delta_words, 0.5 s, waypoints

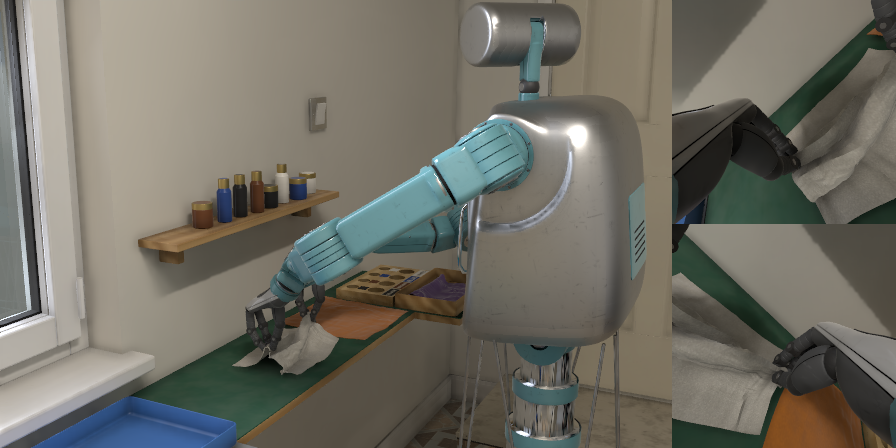R -63 619 1835, 0 100 0, -88 0 47, 0, tips 15 43 123, 25 52 125, 5 53 124. L -154 620 1662, 0 100 1, 88 0 -47, 0, tips 15 -30 124, 20 -43 123, 5 -45 125. Base. Camera 678, 0 21 98, 100 1 0

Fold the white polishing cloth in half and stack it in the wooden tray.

R right 1 up 5 tipaway 0t503521490i494483492m500493496 L left 1 up 6 tipaway 0t501491498i499502499m500501499 B500500500
